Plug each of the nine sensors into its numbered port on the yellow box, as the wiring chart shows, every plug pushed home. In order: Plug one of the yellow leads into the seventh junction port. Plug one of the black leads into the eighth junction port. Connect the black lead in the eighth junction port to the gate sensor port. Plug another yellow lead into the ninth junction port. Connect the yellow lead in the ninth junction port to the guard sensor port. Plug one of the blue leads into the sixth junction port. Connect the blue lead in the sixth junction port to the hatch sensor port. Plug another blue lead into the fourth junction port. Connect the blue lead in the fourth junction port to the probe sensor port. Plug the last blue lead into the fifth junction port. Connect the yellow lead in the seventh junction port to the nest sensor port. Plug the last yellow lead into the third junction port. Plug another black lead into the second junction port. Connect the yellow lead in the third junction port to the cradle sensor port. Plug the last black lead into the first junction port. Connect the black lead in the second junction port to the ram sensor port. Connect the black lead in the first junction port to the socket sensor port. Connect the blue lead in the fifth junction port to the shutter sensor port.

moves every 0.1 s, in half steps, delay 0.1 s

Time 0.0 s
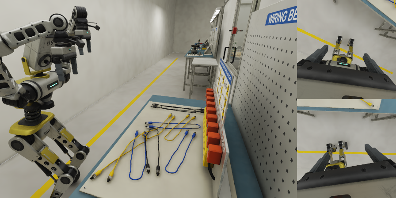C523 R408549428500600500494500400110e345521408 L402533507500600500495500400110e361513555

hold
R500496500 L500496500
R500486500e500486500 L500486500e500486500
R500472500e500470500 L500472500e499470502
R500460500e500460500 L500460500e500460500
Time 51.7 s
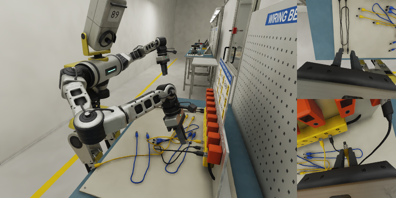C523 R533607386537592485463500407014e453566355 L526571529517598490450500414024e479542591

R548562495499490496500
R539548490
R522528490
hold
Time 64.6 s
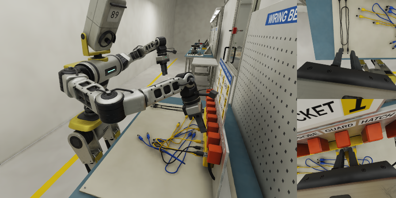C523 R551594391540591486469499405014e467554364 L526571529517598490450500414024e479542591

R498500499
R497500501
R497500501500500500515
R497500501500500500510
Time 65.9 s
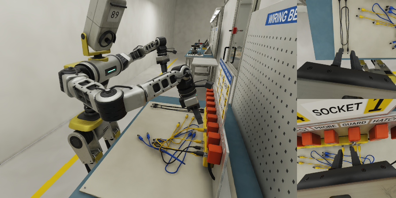C523 R550588404543590497493500400024e470552366 L526571529517598490450500414024e479542591

R512544605501440503500
R509564594502446501500
R508578585500450500500
R508578578500454500500
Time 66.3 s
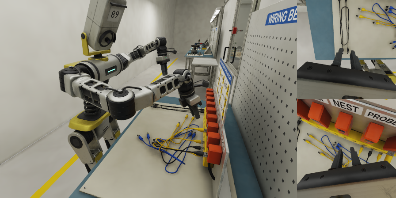C523 R553597424540591513531500405024e475557372 L526571529517598490450500414024e479542591

R506564565500462500500
R505548550500472500500
R502526526501486498500
R499510508
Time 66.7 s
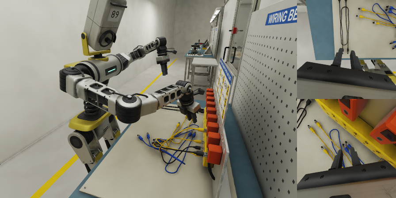C523 R554611438534591524557500418024e479564380 L526571529517598490450500414024e479542591

R501500498500500500500
hold
R500498500
R501500498501500498493
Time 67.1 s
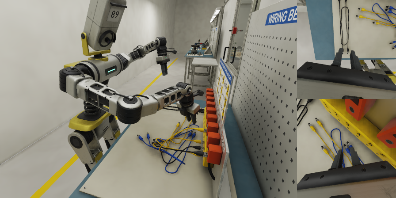C523 R554612439534591525559500419024e479565381 L526571529517598490450500414024e479542591

R502516482503498497500
R503536465504498495500
R502558461504498495500
R502572467504496495500e480530485
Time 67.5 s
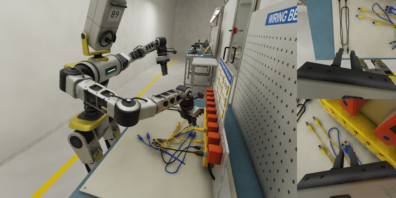C523 R555617434536589527560500420017e475569377 L526571529517598490450500414024e479542591

R502566482
R500548494
R499536502
R499528502
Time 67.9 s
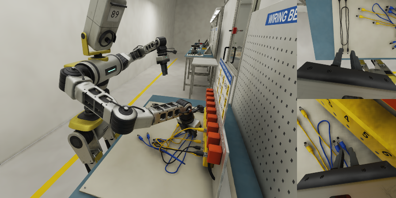C523 R555630431537588529561500421017e473574377 L526571529517598490450500414024e479542591

R500516500
hold
hold
R500502500500502500483
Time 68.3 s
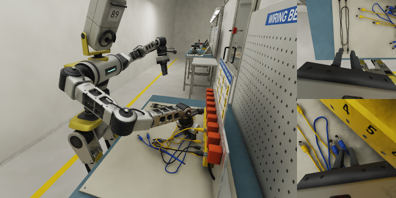C523 R555633431537588529561500421017e473575378 L526571529517598490450500414024e479542591

hold
R501502498500500500500
hold
R499502497
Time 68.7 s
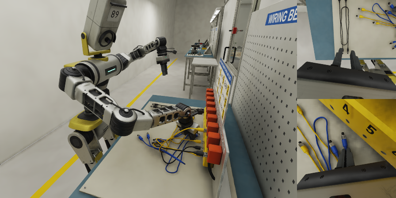C523 R555633431537588529561500420003e473575378 L526571529517598490450500414024e479542591

R489500490
R479500481
R472498476
R473498479499500502518
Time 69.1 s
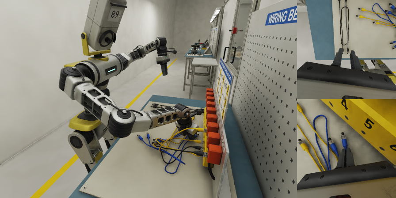C523 R552633429538588529561500420003e471575375 L526571529517598490450500414024e479542591

R485498489
hold
hold
hold
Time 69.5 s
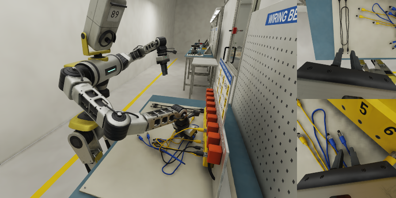C523 R549632426537588529561500420021e468575371 L526571529517598490450500414024e479542591

R500500500
hold
hold
hold
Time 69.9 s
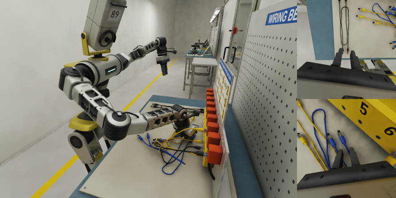C523 R549632426537588529561500420021e468575371 L526571529517598490450500414024e479542591

hold
R511500510501500496505
R525500521504500493500
R529500526507500492500
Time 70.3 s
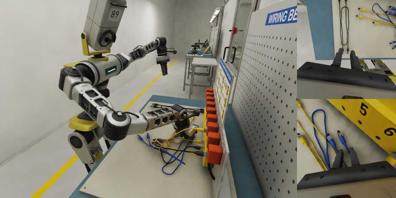C523 R551632428539587529561500420026e470576373 L526571529517598490450500414024e479542591

R527500526507500492500
R522500524505500491500
R518500521504500493500
R511502512
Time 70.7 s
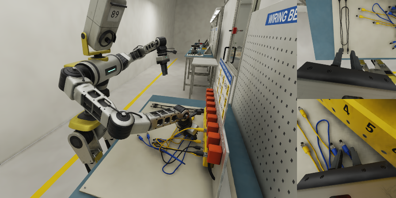C523 R555632433543584533561500420026e471577376 L526571529517598490450500414024e479542591

hold
hold
R500500500500500500474
hold
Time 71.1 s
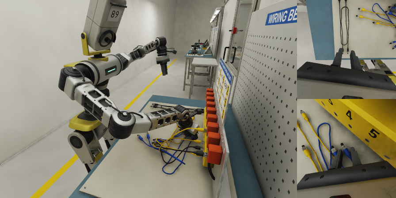C523 R557633434544583534561500420026e472578377 L526571529517598490450500414024e479542591

hold
hold
hold
hold
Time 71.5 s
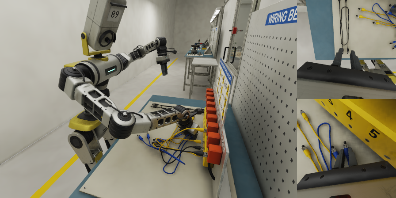C523 R557633434544583534561500420013e472578377 L526571529517598490450500414024e479542591

R498472499
R495440496500504500500
R485412487500514500500e496456467
R476406477500528500500
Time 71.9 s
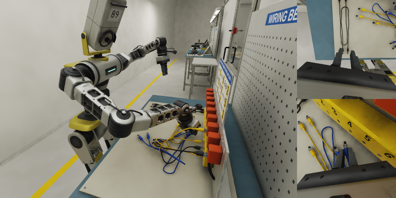C523 R556624433545583533559500419013e472575376 L526571529517598490450500414024e479542591

R476432469500552500500
R481472462500572500500
R483498461500580500500
R483506461502580501500
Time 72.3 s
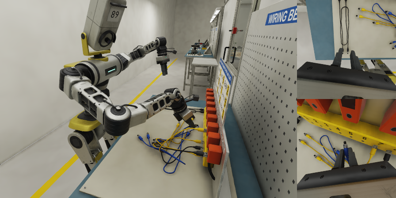C523 R551613425556583507513500401013e470570370 L526571529517598490450500414024e479542591

R490512465502574501500
R500520468500560500500e517510526
R517530474499536502500e515508524
R529534482500514500500e511508518
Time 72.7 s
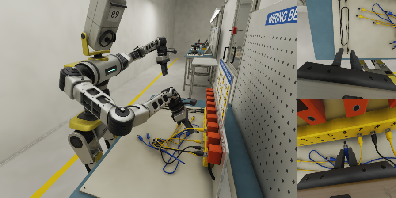C523 R551617418553583483470500405013e472572375 L526571529517598490450500414024e479542591

R521524492
hold
hold
hold
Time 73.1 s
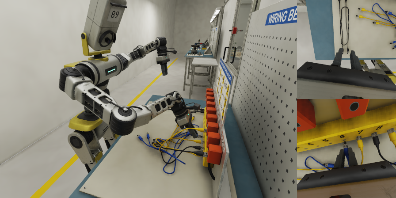C523 R554620417553583483469500405013e473573376 L526571529517598490450500414024e479542591

hold
hold
R505498497
R513498494
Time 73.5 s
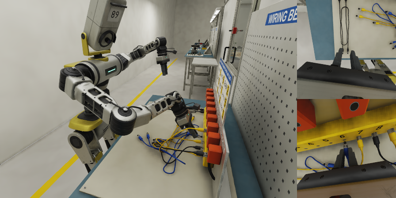C523 R554620417553583483469500405013e473573376 L526571529517598490450500414024e479542591

R519498494
R519500494
R521500492
R526500492
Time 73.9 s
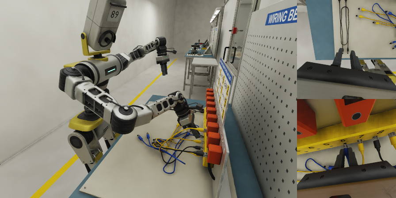C523 R556619416553583483469500405013e474573377 L525571529517598490450500414024e479542591

R524500491
hold
hold
R508500496
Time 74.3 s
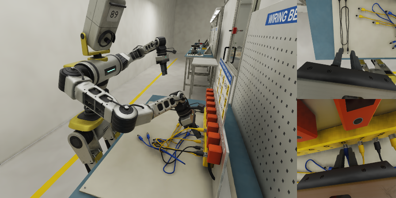C523 R557619416552584483469500405013e475573378 L525571529517598490450500414024e479542591

R498500499
R496500501
R497500501500500500514
R497500501500500500511
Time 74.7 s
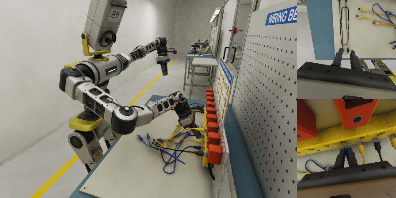C523 R557619416553583483469500405013e474573377 L526571529517598490450500414024e479542591

hold
hold
R498496499
R488478505
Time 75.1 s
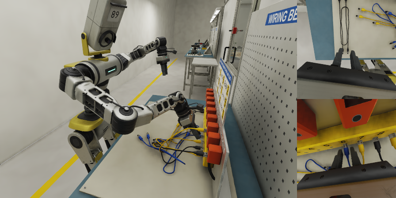C523 R557619416553583483469500405024e474573377 L526571529517598490450500414024e479542591

R480454510500498500500
R484430518499490502500
R491416527499478502500e508456490
R496416537499462502500
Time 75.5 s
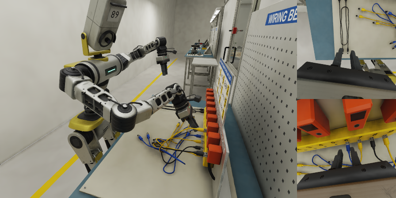C523 R554608419554583486474500403024e474570376 L526571529517598490450500414024e479542591

R498432544501446504500
R500476546500434506500
R499518542499428508500
R495542541497426510500
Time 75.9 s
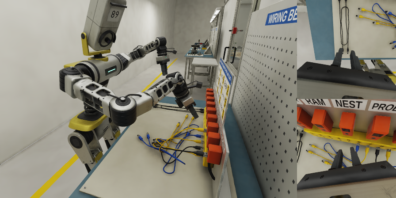C523 R553598428552585508516500401024e475563374 L526571529517598490450500414024e479542591

R496542539495424509500
R493544540495424509500
R493542535493426508500
R493534529494438506500
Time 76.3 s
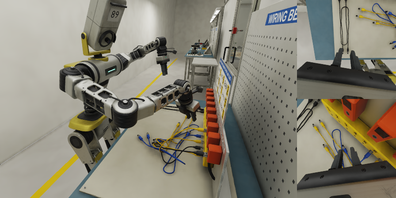C523 R552608438532589532571500430024e477567378 L526571529517598490450500414024e479542591

R495526522494452504500
R496514511497474501500
R499504504
hold
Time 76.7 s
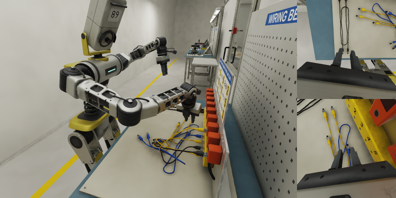C523 R551612441522590536585500447024e478568382 L526571529517598490450500414024e479542591

hold
R499534497498504499497
R499566497498508499500e492524499
R499578497500508500500
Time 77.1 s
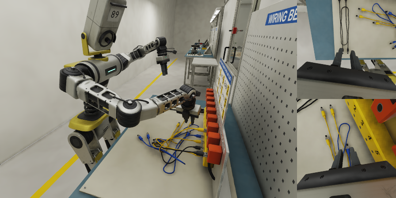C523 R551617440523591535584500445021e478569382 L526571529517598490450500414024e479542591

R499570497
R498556499
R500540500
R502520501
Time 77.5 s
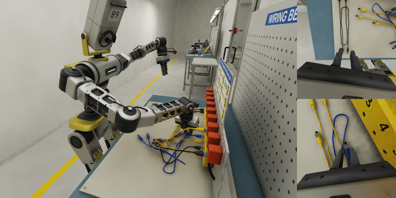C523 R551630440524591535582500443021e476575383 L526571529517598490450500414024e479542591

R500506500
hold
R500502500500500500479
hold
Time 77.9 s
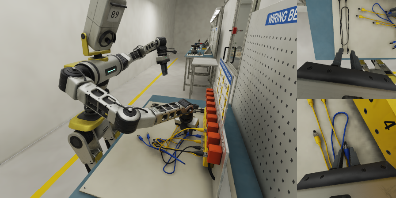C523 R551632440524590535582500443014e476576383 L526571529517598490450500414024e479542591

hold
hold
hold
hold
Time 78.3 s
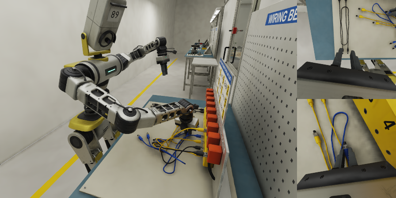C523 R551632440524590535582500443013e476576383 L526571529517598490450500414024e479542591

hold
hold
hold
hold
